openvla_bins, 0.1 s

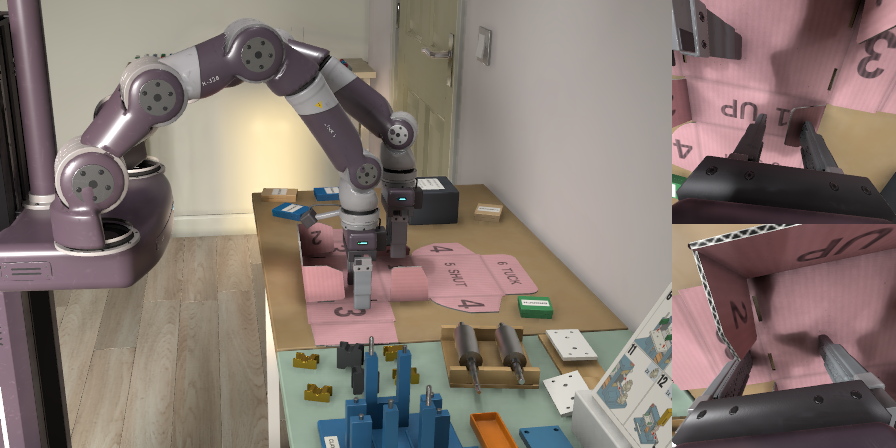R 40 117 1516, 0 94 34, -9 -34 94, 93. L 114 43 1634, -1 95 30, -8 -30 95, 48. Base. Camera 646, 1 -94 -34

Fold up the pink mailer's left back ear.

128 128 128 128 128 128 254 128 132 128 128 128 128 131 128 128 128
